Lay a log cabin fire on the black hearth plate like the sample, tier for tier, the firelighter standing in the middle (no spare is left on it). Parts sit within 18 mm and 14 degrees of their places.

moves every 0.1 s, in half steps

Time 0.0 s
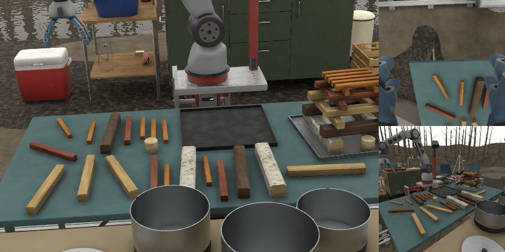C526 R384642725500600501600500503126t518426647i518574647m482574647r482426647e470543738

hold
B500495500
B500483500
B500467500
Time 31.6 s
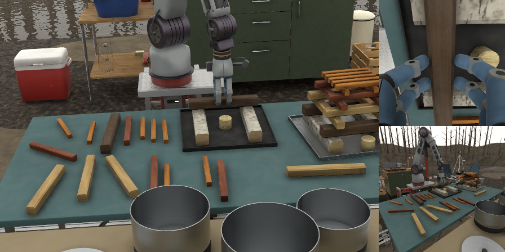C526 R522686680500600500505500400034t518475647i518525646m482525646r482475646e495540716

hold
Ri500503500m500503500
R500494500
R495468497500496500500
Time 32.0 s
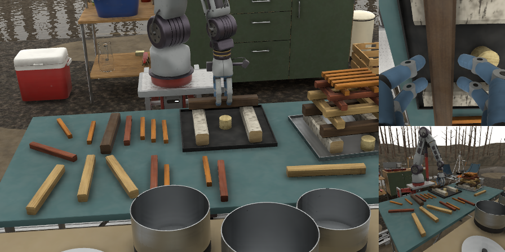C526 R522685680500600500505500400044t518470647i518530646m482530646r482470646e495540717

R484442496500490500500t500498500i500502500m500502500r500498500
R457444490500480500500
R435462482500468500500
R420480478500462500500
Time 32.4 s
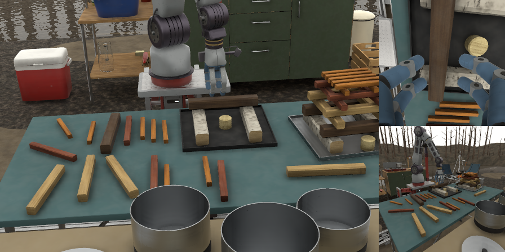C526 R513675678500600500519500402047t518468647i518532646m482531646r482469646e485536727

R416490478499462502500
R415496476499462502500
R415498476499462502500
R415502476499462502500
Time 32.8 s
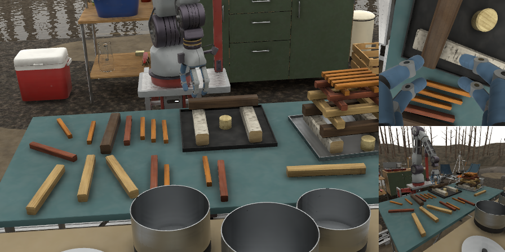C526 R495673673501600500546500411047t518468647i518532646m482532646r482468646e480535729

R415504476499462502500
R415506476499462502500
R417506477499462502500
R417508477499462502500
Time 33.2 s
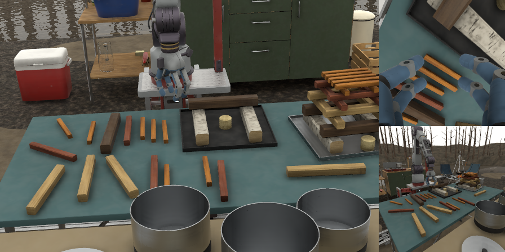C526 R477674668501600500568499427047t518468647i518532646m482532646r482468646e476536725

R415510476501462503500
R415510476501462503500
R415512476499460502500
R417512477499460502500
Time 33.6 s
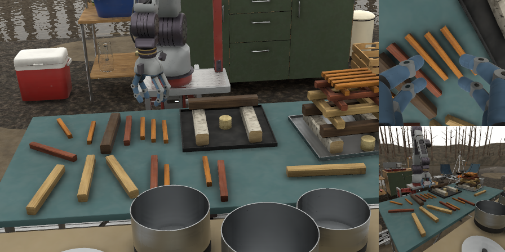C526 R459676663501600500586499449047t518468647i518532646m482532646r482468646e470538718

R417514477499462502500
R417516477499462502500
R417518477499462502500
R419520478501462503500
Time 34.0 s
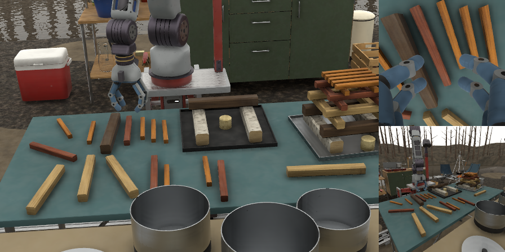C526 R441680658501600500597499476047t518468647i518532646m482532646r482468646e462541710

R422522479501464503500
R436526483499474502500
R454526488499484502500
R476518494500492500500
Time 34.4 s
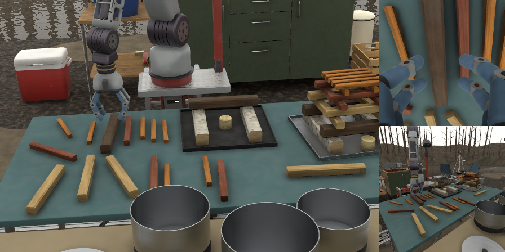C526 R428685654500600500600500496047t518468647i518532646m482532646r482468646e454545703

hold
hold
hold
R499526497
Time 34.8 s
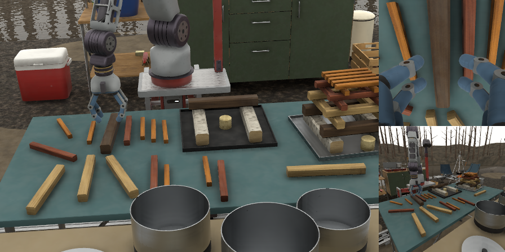C526 R427686654500600500600500497047t518468647i518532646m482532646r482468646e453546702

R497550496
R499552497
R500536500t500502500i500499500m500499500r500502500
R500524500t500505500i500495500m500495500r500505500
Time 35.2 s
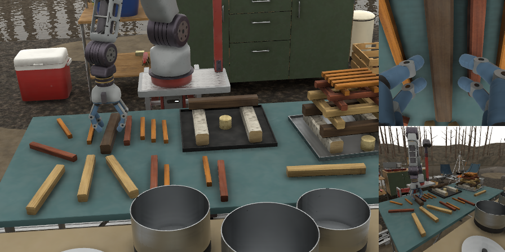C526 R426695653500600500600500497047t518469647i518532646m482532646r482469646e449550695

R500514500t500509500i500492500m500492500r500508500
R500506500t500505500i500490500m500490500r500505500
Rt500505500i500496500m500496500r500505500
Rt500501500i500496500m500496500r500504500
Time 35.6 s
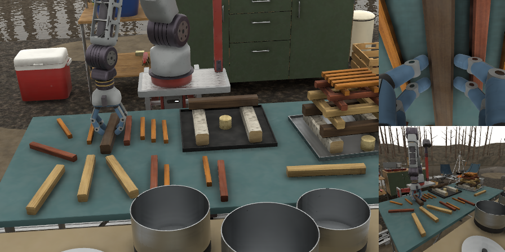C526 R426697653500600500600500497032t518476647i518524646m482524646r482475647e448551693

Rt500507498i500493498m500493498r500508498
Rt500512496i500484495m500484495r500516495
Rt500517494i500478491m500477491r500522491
R502494501
R510470499500504500500r500521492
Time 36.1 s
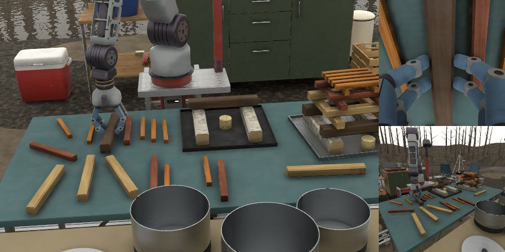C526 R427696654500600500600500496028t518478646i518522646m482522646r482478646e448551693

R525448496500510500500i500479492m500479492
R550450493500522500500
R569468491500532500500
R580480488500536500500
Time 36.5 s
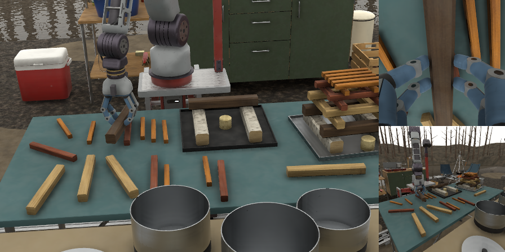C526 R438687652500600500598500478028t518478646i518522646m482522646r482478646e457546700

R582482488500538500500
R582484488500538500500
R582484488500538500500
R582486488501538498500
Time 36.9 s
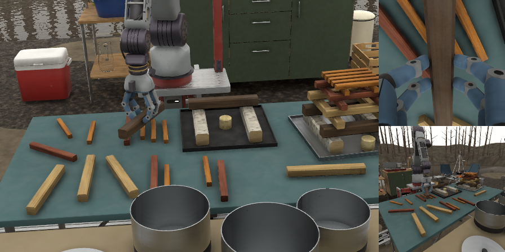C526 R456684649499600500588501452028t518478646i518522646m482522646r482478646e466543702

R582488488499538497500
R582488488499540497500
R584488489500540500500
R582488488500538500500
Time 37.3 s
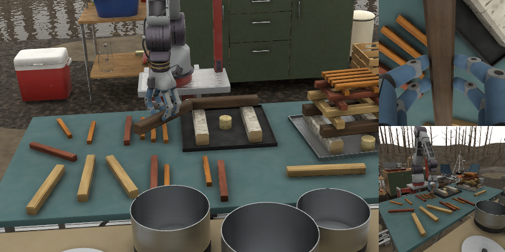C526 R474682647499600500570501429028t518478646i518522646m482522646r482478646e474543703

R582490488499538497500
R582490488499538497500
R582490488501538498500
R582492488500538500500
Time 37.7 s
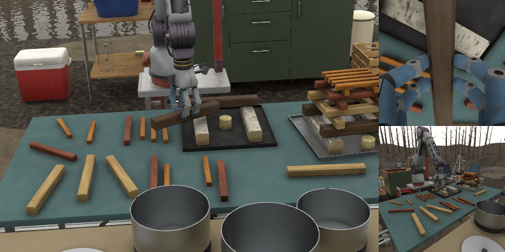C526 R492680645500600500548500412028t518478646i518522646m482522646r482478646e481543703

R585492488500538500500
R584494489501538498500
R583496487499538497500
R582498488498538499500
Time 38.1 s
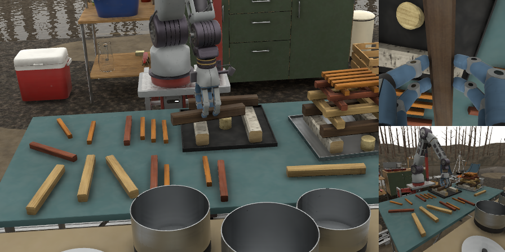C526 R510679642500600500521500402028t518478646i518522646m482522646r482478646e489544701

R581500490500538500500
R568508490501528498500
R551514492501516498500
R527510497498508499500
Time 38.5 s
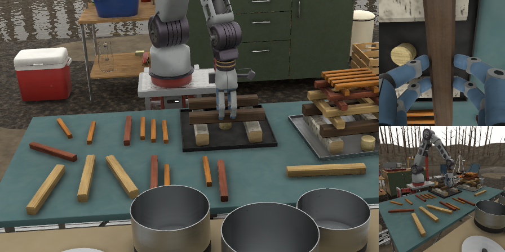C526 R523681640499600500504500400028t518478646i518522646m482522646r482478646e496547697

R510502499
R500498500
hold
R500500500
R500512500
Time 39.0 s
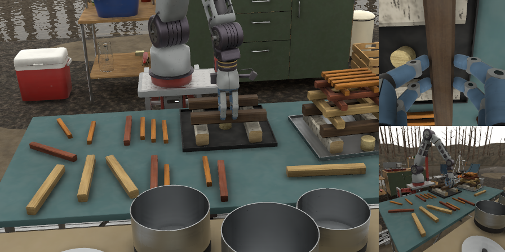C526 R523681640500600500503500400028t518478646i518522646m482522646r482478646e497547697

R497524501500498500500t500512496i500484495m500484495r500516495
R497524501t500504499i500494499m500494499r500505499
R499514502t500499500i500501500m500501500r500499500
R500506500
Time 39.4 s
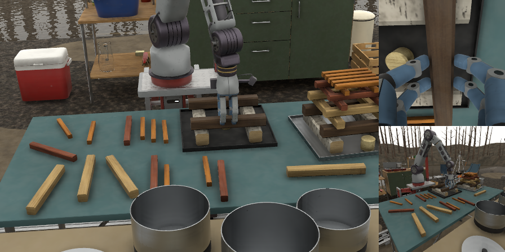C526 R523686640500600500504500400030t518477647i518523646m482523646r482477646e498549694

Rt500499500
Ri500501500m500501500r500499500
Rt500497500i500503500m500503500r500497500
Rt500494500i500506500m500506500r500494500
Ri500505500m500505500r500495500
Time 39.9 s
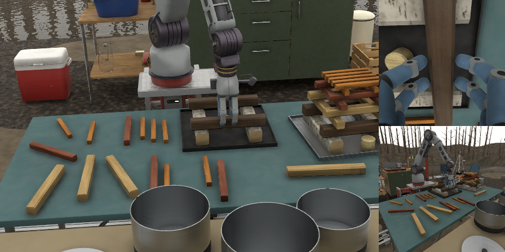C526 R523686640500600500504500400040t518472647i518528646m482528646r482472646e498549694

Rt500497500
R498494499
R491468495500498500500
R477440487500492500500t500502500i500499500m500499500r500501500
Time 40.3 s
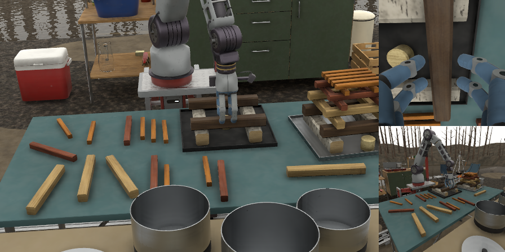C526 R522681640500600500505500400044t518470647i518530646m482530646r482470646e497548696

R447444473500482500500t500503499i500496499m500496499r500504499
R418466459500474500500t500508498i500488498m500488498r500512498
R404484451502472501500t500501500i500499500m500499500r500501500
R402492450500472500500i500502501m500502501r500498501
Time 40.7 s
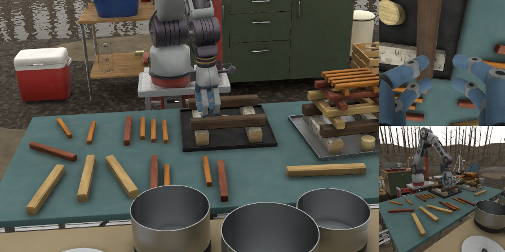C526 R504674631500600500523500403033t518475646i518524645m482524646r482476646e489546697

R402498450500470500500
R400498449499470502500
R400502449501470503500
R402502450499470502500
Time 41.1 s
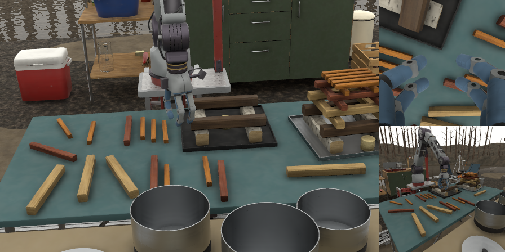C526 R483674620500600500544500410039t518473646i518527646m482527646r482473646e480548691

R402504450499470502500
R402506450499470502500
R403508448500472500500
R402506450500472500500
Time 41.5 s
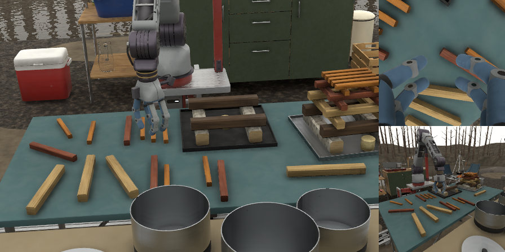C526 R462675609501600500563500422039t518473646i518527646m482527646r482472646e470553683

R402508450499470502500
R402510450499470502500
R402512450499470502500
R402512450499470502500
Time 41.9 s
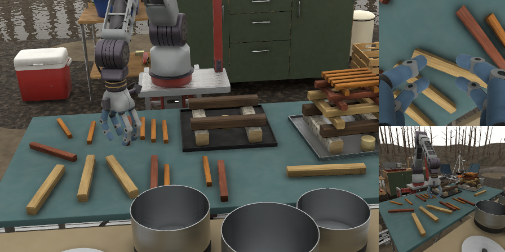C526 R441677598500600500578500438039t518473646i518527646m482527646r482472646e460561675

R403512448500470500500
R402512450500472500500
R402514450499472502500
R402516450499470502500
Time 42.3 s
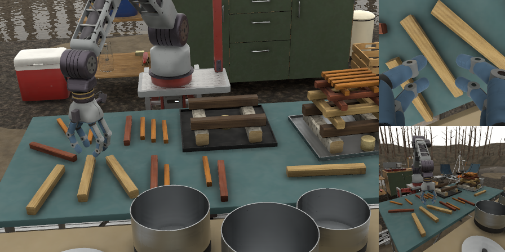C526 R420680587500600501590500456039t518473646i518527646m482527646r482472646e449572667

R404518451499470502500
R404518451497472501500
R406520450498472499500
R412524456500474500500
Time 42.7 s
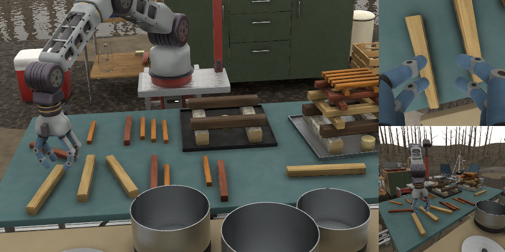C526 R399684577501600500597499477039t518473646i518527646m482527646r482472646e437589659

R433524465499480502500
R454522476499490502500
R476514486499496502500
R491506495
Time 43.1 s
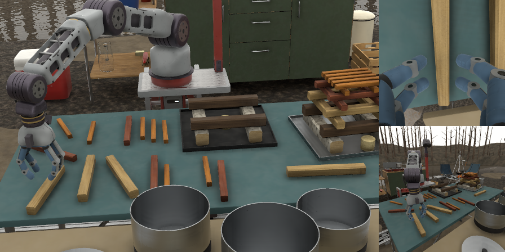C526 R390688572500600500599500484039t518473646i518527646m482527646r482472646e431603655

hold
hold
R502524501
R503548502
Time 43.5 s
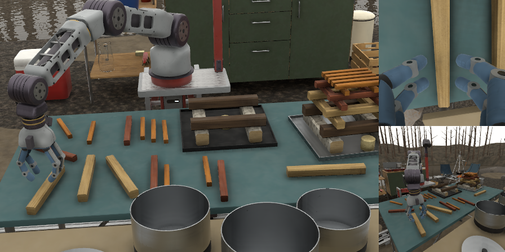C526 R391692572500600500599500484039t518473646i518527646m482527646r482472646e431604654

R502552501
R500536500t500501500i500499500m500498500r500501500
R500524500t500505500i500495500m500495500r500505500
R502514501t500508500i500492500m500492500r500508500
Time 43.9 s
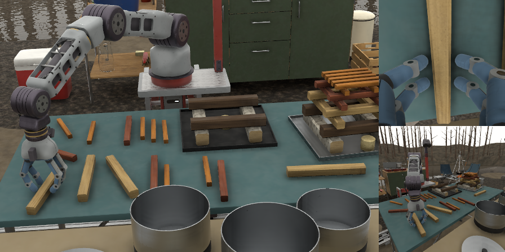C526 R391699572500600500599500484034t518475646i518525646m482525646r482475646e431607653

R500506500t500504500i500495500m500495500r500505500
Rt500504500i500495500m500495500r500505500
Ri500498500m500498500r500502500
Rt500504499i500494498m500494498r500506498
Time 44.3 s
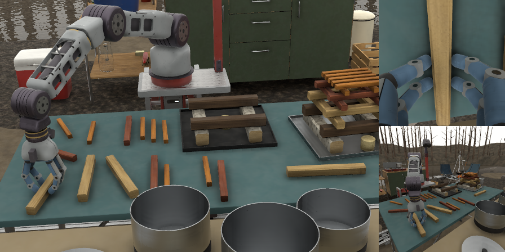C526 R391699572500600500599500484024t518480647i518520647m482520647r482480647e431607653

Rt500508497i500488495m500487495r500513495
Rt500513495i500481492m500480492r500519492
R503494502i500482493m500482493
R513470510
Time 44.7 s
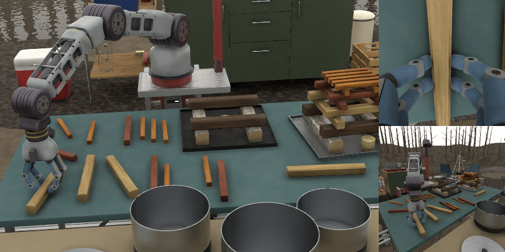C526 R391699573500600500599500484021t518481646i518518645m482518646r482481646e431607653

R528446520i500483494
R555446542500498500500
R577464559500496500500
R588472568500494500500
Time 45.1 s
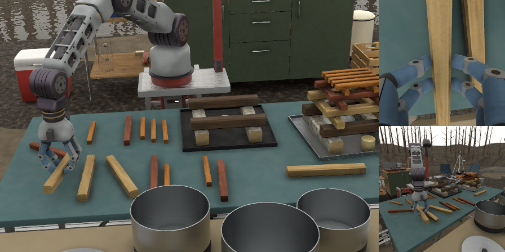C526 R404689582499600499599501486021t518481646i518518645m482518646r482481645e437588660

R590478569501494498500
R589478570501496498500
R589480570501496498500
R589480570503496499500
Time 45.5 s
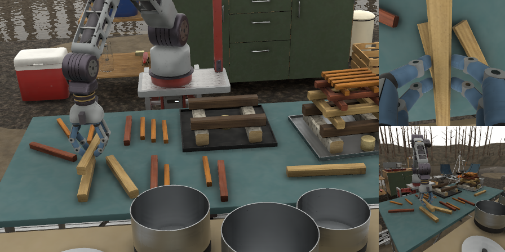C526 R423684598500600499599500489021t518481646i518518645m482518646r482481645e448569670

R590482569503496499500
R590482569500496500500
R590482569500494500500
R590482569
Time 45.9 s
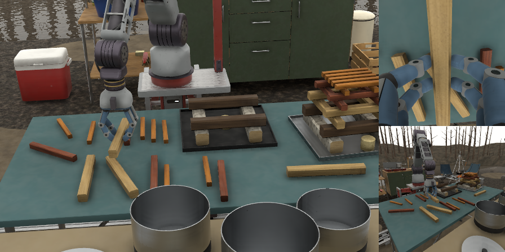C526 R443681612499600499600501493021t518481646i518518645m482518646r482481645e459557681

R590484569503496499500
R589484570501494498500
R587484569
R588484568501496498500
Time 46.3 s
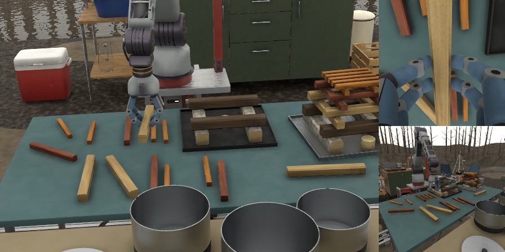C526 R462677627500600499600500496021t518481646i518518645m482518646r482481645e469548692

R590486569501496498500
R592488570501494498500
R590488569
R590490569503496499500
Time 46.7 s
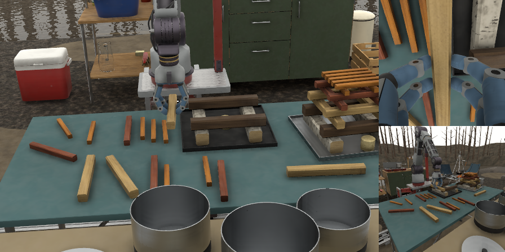C526 R481675642500600499600500499021t518481646i518518645m482518646r482481645e477542704

R589490570503496499500
R588494568500494500500
R584496563
R566504550501498498500
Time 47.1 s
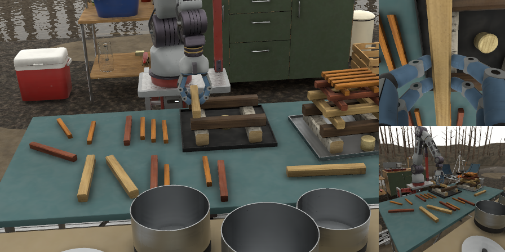C526 R500674656499600499600501502021t518481646i518518645m482518646r482481645e483539715

R547510535
R524508518501498498500
hold
hold
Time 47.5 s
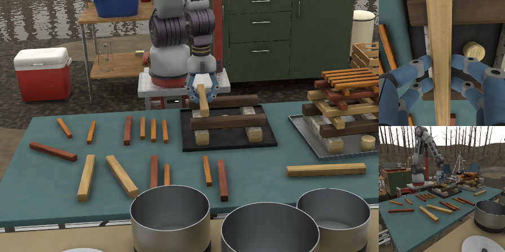C526 R504675660500600500600500503021t518481646i518518645m482518646r482481645e485538716

hold
R500512500
R501524498t500510497i500487496m500487496r500513496
R500524500t500503499i500496499m500496499r500505499
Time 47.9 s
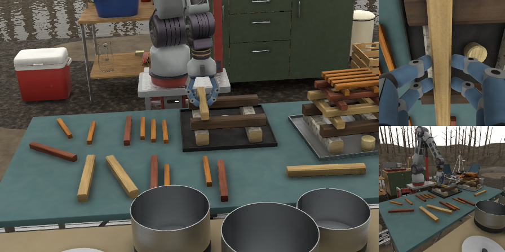C526 R504678660500600500600500503021t518481646i518518646m482518646r482481646e486539714

R500516500t500499500i500501500m500501500r500499500
R500508500
Rt500499500r500499500
Rt500499500i500501500m500501500r500499500
Rt500497500i500503500m500503500r500497500
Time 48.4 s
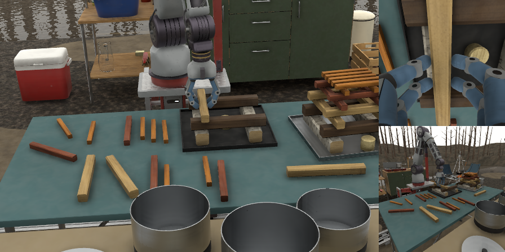C526 R504680660500600500600500503025t518479646i518520646m482520646r482479646e486540712

Rt500496500i500504500m500504500r500496500
Rr500497500
R498494499t500498500i500503500m500503500r500498500
R492466493t500499500r500498500
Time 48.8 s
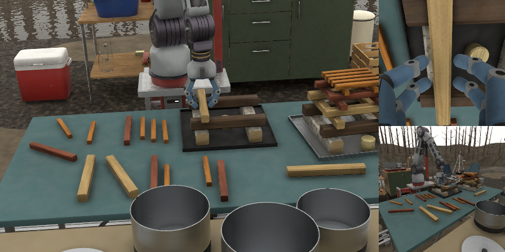C526 R504679660500600500600500503033t518475646i518524646m482524646r482476646e486540712

R480440482t500498500i500503500m500503500r500497500
R453446460t500497500i500503500m500503500
R429470438r500498501
R416490428
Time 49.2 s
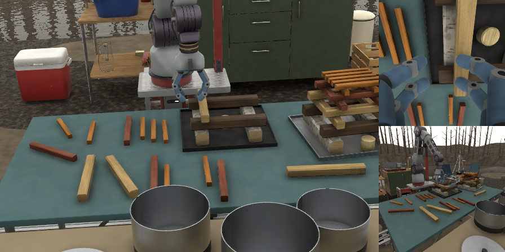C526 R493669650501600500600499503039t518472646i518527646m482527646r482473646e481538716

R415500427
R413506426i500501501
R413510426
R415512427
